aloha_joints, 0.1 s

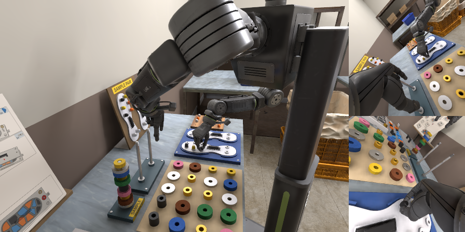R joints 3 17 -59 105 22 -56 -18, 267 72 41, 0 0 -100, 27 96 0, 4, tips 12 27 103, 13 50 104, 6 38 52, -9 36 47, -18 35 43. L joints 72 113 -105 133 108 -36 -59, 262 341 238, 0 0 -100, -54 84 0, 38, tips 13 -5 104, 12 -73 105, 5 -36 63, -9 -33 55, -18 -33 50. Torso joints 875. Base. Camera -195 779 572, 61 -69 -40, -76 -65 -3
[1.264, 1.979, -1.840, 2.321, 1.888, -0.628, -1.028, 0.47, 0.013, -0.005, 0.104, 0.012, -0.073, 0.105, 0.005, -0.036, 0.063, -0.009, -0.033, 0.055, -0.018, -0.033, 0.050, 0.056, 0.294, -1.024, 1.830, 0.385, -0.980, -0.311, 0.05, 0.012, 0.027, 0.103, 0.013, 0.050, 0.104, 0.006, 0.038, 0.052, -0.009, 0.036, 0.047, -0.018, 0.035, 0.043, 0.875, 0.000, 0.000, 0.000]

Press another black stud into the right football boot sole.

[1.266, 1.978, -1.837, 2.318, 1.892, -0.633, -1.029, 0.46, 0.012, -0.004, 0.104, 0.012, -0.074, 0.105, 0.005, -0.036, 0.063, -0.009, -0.033, 0.055, -0.018, -0.033, 0.050, 0.055, 0.287, -1.030, 1.778, 0.389, -0.941, -0.326, 0.00, 0.017, 0.056, 0.089, 0.019, 0.023, 0.089, 0.006, 0.038, 0.052, -0.009, 0.036, 0.047, -0.018, 0.035, 0.043, 0.874, 0.000, 0.000, 0.000]
